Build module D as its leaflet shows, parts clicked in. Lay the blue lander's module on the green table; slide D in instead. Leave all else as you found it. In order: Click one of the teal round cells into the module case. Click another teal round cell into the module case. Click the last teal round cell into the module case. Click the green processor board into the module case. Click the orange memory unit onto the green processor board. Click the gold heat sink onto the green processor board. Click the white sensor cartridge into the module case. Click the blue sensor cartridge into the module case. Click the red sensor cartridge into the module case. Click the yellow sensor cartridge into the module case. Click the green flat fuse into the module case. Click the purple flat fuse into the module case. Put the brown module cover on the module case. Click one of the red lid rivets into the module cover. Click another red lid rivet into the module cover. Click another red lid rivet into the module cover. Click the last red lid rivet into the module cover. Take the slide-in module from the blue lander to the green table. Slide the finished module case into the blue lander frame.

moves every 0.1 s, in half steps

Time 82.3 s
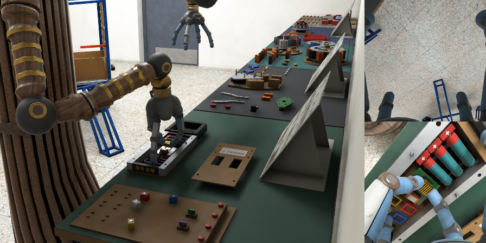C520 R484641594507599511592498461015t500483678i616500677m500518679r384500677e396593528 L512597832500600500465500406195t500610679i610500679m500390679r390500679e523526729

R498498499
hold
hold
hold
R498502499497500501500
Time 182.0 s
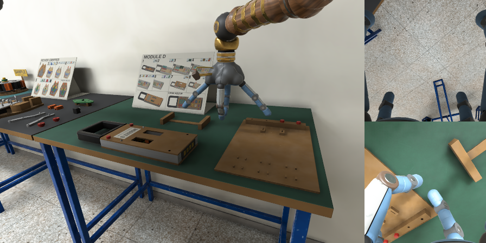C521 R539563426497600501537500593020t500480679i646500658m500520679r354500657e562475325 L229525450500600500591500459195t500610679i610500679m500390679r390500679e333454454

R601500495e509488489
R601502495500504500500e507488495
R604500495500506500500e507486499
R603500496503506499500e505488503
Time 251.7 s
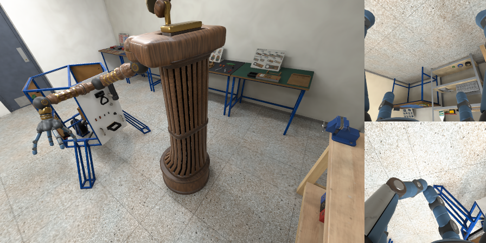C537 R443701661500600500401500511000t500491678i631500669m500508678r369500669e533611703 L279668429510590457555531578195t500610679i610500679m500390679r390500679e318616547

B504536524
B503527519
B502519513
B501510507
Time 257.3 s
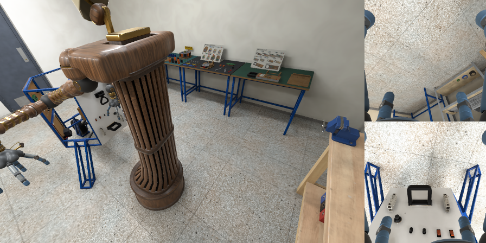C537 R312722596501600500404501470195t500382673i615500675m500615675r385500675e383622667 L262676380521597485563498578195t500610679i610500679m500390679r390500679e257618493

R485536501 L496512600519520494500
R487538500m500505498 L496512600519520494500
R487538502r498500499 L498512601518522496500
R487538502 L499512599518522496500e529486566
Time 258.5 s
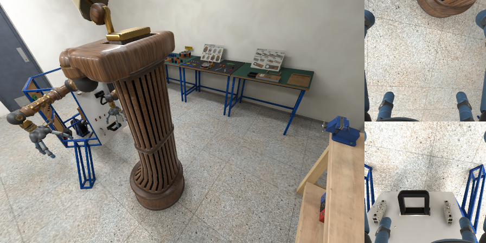C537 R301747597501600500404501470195t500380674i619500673m500619674r381500673e375634657 L260685446529595510589469533195t500610679i610500679m500390679r390500679e278607536

R483534501 L495512597516522497500e536470545
R483534501 L496510596516522497500
R480536502 L496510594518520496500
R481536500 L497512585516518497500
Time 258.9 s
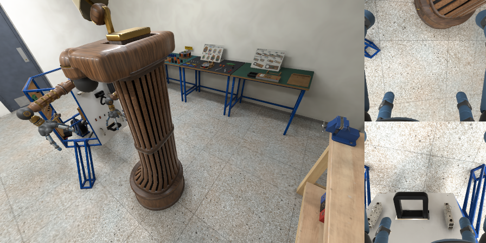C537 R297756598501600500404501470195t500380674i619500673m500619674r381500673e371639652 L258687468534593515592464513195t500610679i610500679m500390679r390500679e287602546

R481534500 L498508565511514497500
R480534502 L499504542511514499500
R479534499 L501502517515526505500e497480503
R479534499 L501500503520542509500e482462496
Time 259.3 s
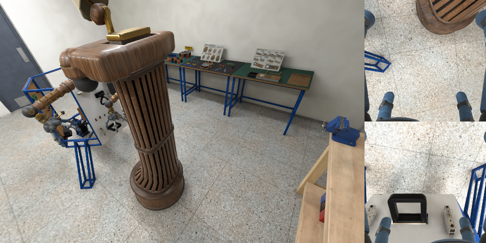C537 R292765598501600500405501470195t500380674i619500673m500619674r381500673e368643647 L258689481537591519593464493195t500610679i610500679m500390679r390500679e291599549

R481530500 L501500496527562513500e483470494
R482530498 L499500496532578517500
R481528500 L503498499534582518500e502506501
R480526502 L502498501534584518500
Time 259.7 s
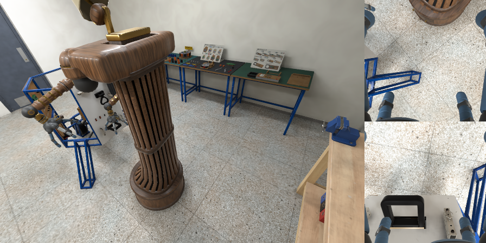C537 R287772599501600500404501470195t500380674i619500673m500619674r381500673e364646642 L258689481537591520576483437195t500610679i610500679m500390679r390500679e289596549

R482524503 L501498498534584518500e502506501
R485522501 L501500496534584518500
R487516500 L501500498534582518500
R490512499e482502484 L503500499534582518500e502506501
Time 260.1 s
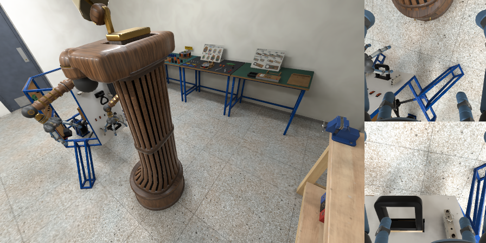C537 R283778599501600500404500470195t500380674i619500673m500619674r381500673e361648637 L258689481538591520521512403195t500610679i610500679m500390679r390500679e290598549

R492512499 L503498499530572516500
R491512501 L503498499522554511500
R494508500 L503498499513532506500
L501498498505512504500
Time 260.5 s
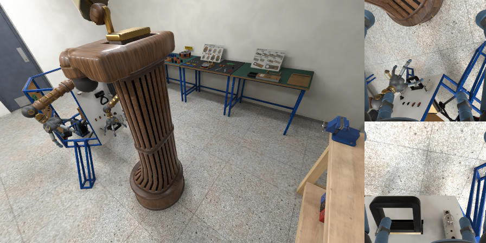C537 R281780599500600500404500470195t500380674i619500673m500619674r381500673e358649635 L258689481538591519477529407195t500610679i610500679m500390679r390500679e290599549

hold
L503500499
hold
hold
R501498498
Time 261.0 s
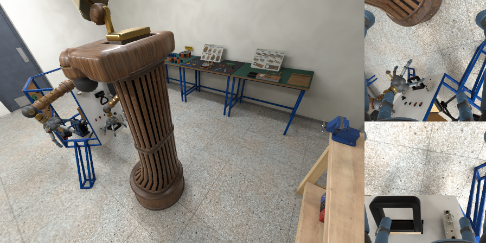C537 R281780599500600500404500470195t500380674i619500673m500619674r381500673e358649635 L258689481537591519476529407195t500610679i610500679m500390679r390500679e291599549

R499498496 L501500496
hold
L501500496
hold
hold
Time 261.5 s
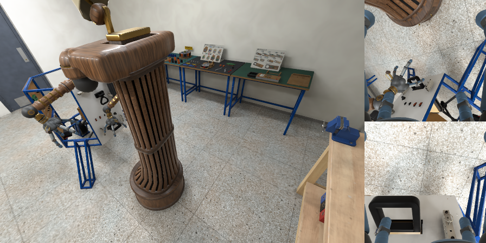C537 R281780599500600500404500470195t500380674i619500673m500619674r381500673e358649634 L258689481537591519476529407195t500610679i610500679m500390679r390500679e290600549

R491512503
R480526508
R478534510
R480538510
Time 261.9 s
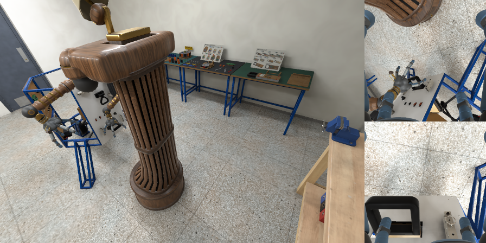C537 R277786601500600500404500470195t500380674i619500673m500619674r381500673e355651629 L258689481537591519476529407195t500610679i610500679m500390679r390500679e290600549

R490542505
R498540499
R516530490 L503498499
R530516485e510508501
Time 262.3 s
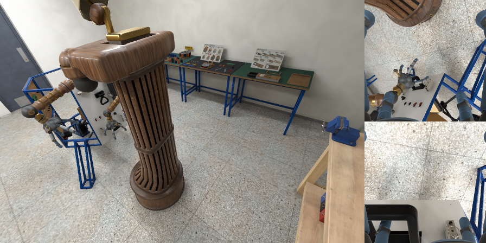C537 R277795601501600500404501470195t500380674i619500673m500619674r381500673e353655621 L258689481537591519476529407195t500610679i610500679m500390679r390500679e290600549

R540506482e518504515
R544500477e524506516
R544498477r503498502e525506514
R544500477e525506514
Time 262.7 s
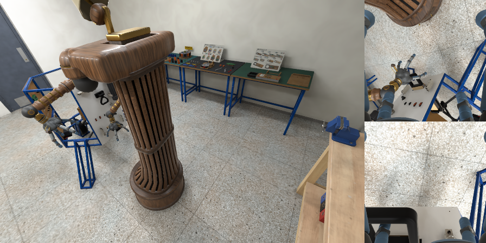C537 R285795596500600500405500470195t500380674i619500673m500619674r379501672e358656626 L258689481537591519476529407195t500610679i610500679m500390679r390500679e290600549

R544500477r504498502e523506512
R544498477
R540496480r506497503
R533490483
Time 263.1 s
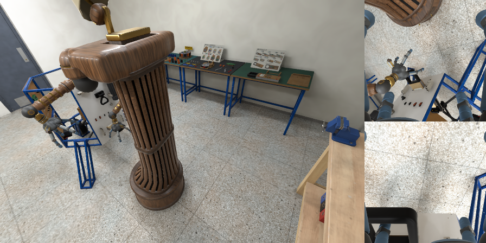C537 R294795592500600500405500470195t500380674i619500673m500619674r380501673e364657630 L258689481537591519476529407195t500610679i610500679m500390679r390500679e290600549

R515470494r505497502
R496454507
R480458521
R474470535r498501499e482478515
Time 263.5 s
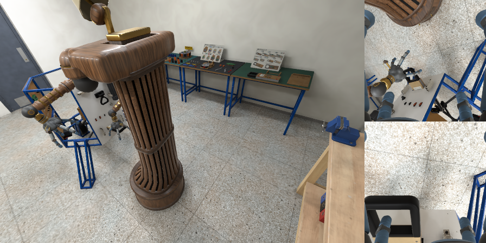C537 R294787593500600500404500470195t500381674i619500673m500619674r384498675e366654635 L258689481537591519476529407195t500610679i610500679m500390679r390500679e290600549

R463484553r497502499e477480507
R453494573e473484498
R448498582r498501499e470488490
R446498585e465490484
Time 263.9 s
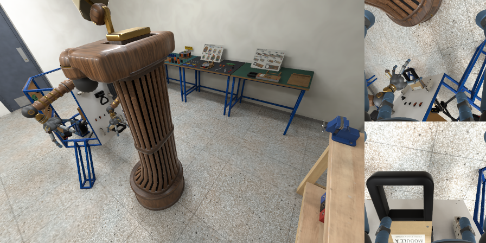C537 R284786608500600500404500470195t500381674i619500673m500619674r382500674e361650636 L258689481537591519476529407195t500610679i610500679m500390679r390500679e290600549

R448498582e463492479
R452498575e463496473
R466498558e469498473
R479498537e476500477
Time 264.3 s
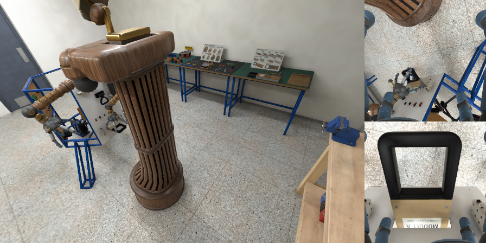C537 R274786625501600499404501470195t500381674i619500673m500619674r381500673e354649631 L258689481537591519476529407195t500610679i610500679m500390679r390500679e290600549

R490498518
hold
hold
hold
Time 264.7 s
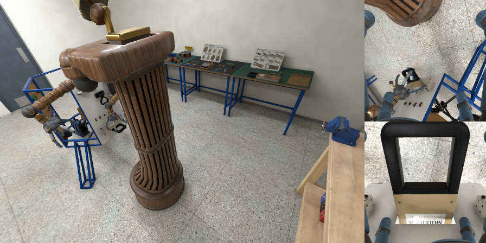C537 R272786627500600500404500470195t500381674i619500673m500619674r381500673e353649630 L258689481537591519476529407195t500610679i610500679m500390679r390500679e290600549

R501508498t500503501i499500501m500499501r501500501
R501518498t500508503i492500504m500491504r508500504
R503524497500498500500t500504501i498500501m500498501r502500501
R503524499t500504502i493500503m500493503r507500503
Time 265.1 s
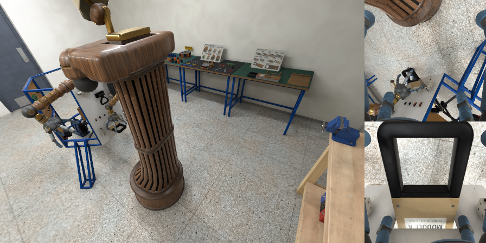C537 R272790627500600500405500470195t500386676i615500676m500614676r385500676e351651626 L258689481537591519476529407195t500610679i610500679m500390679r390500679e290600549

R503524497t500510503i484500505m500484505r516500505
R503518499t500498500i499500501m500499501r501500501
R503510499i505500498m500506498r495500498
Rt500493498i509499497m499510497r491501497
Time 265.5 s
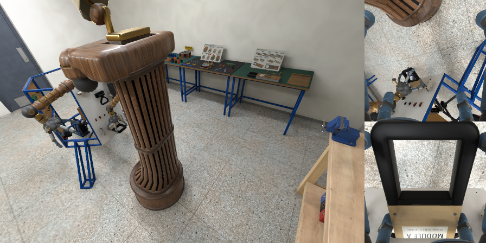C537 R272795627500600500405500470195t500387677i611501677m500611678r389500677e349653620 L258689481537591519476529407195t500610679i610500679m500390679r390500679e290600549

R503496499t500498499i504499498m500505498
Rt500506503i499500501m500498502r501500501
Rt500512503i492500503m500491503r508500503
Rt500515502i489500503m500486502r513500503
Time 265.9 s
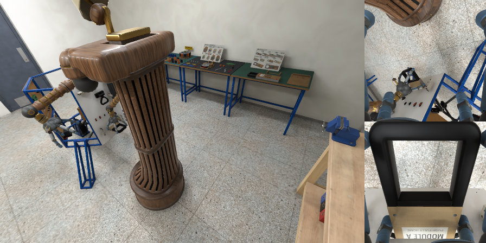C537 R272795627500600500405500470195t500390678i613500677m500612678r387500677e349653620 L258689481537591519476529407195t500610679i610500679m500390679r390500679e290600549

Rt500507501i490500502m500487501r511500502
Rt500491498i504499499m499500500
Rt500501502i481498506m498486505r515501505
Rt500514505i463499508m499467507r533501507
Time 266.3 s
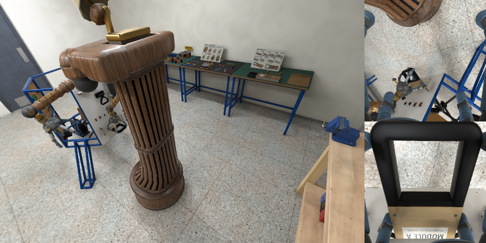C537 R272795627500600500405500470195t500390678i609501678m501605679r395499678e349653620 L258689481537591519476529407195t500610679i610500679m500390679r390500679e290600549

Rt500528506i448499506m499452505r548501505
Ri457496504m496456504r546505504
Rt500527505i462489503m490462503r540510503
Ri464483503m485465502r537515503
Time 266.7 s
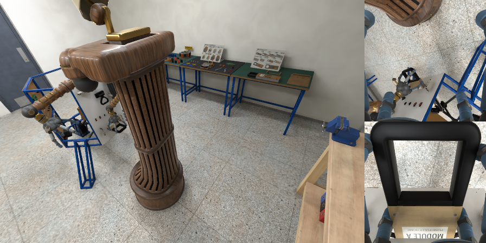C537 R272795627500600500405500469181t500394679i597510681m509595681r404491681e349653621 L258689481537591519476529407195t500610679i610500679m500390679r390500679e290600549

Ri464480502m484464502r537517502
Ri464478502m482464502r537518502
Rt500524504i464476502m481464502r537519502
R513494494502502501500i465474502m480464502r537520502
R525492487t501524505i465473502m479465502r538522502
R533492483501500503500t501524505i465471502m478465502r538523502
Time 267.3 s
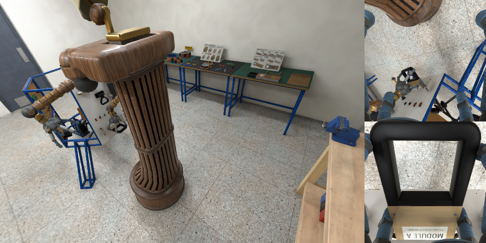C537 R274794626500600500405500470181t500394679i597509681m509595682r404491681e352653624 L258689481537591519476529407195t500610679i610500679m500390679r390500679e290600549

R536492480503500505500t501525505i466469501m477465501r538525501e532496536
R546492475e537496540
R556492470t501525505i466468501m475466501r538527501e548500541
R562490466t501525505m474466501r538528501e551506538
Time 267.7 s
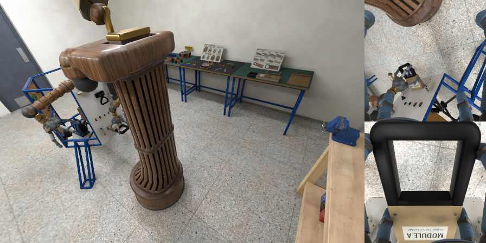C537 R285794620500600500404500471181t500394679i597509681m509595682r404491681e361653633 L258689481537591519476529407195t500610679i610500679m500390679r390500679e290600549

R564490466t502525505m473466501r538529501e552504534
R564494464t502525505m472465501r538530500e548504526
R564496464t502525505m471465500r538531500e546506521
R564496464t502525505i467468501m470465500e547508518
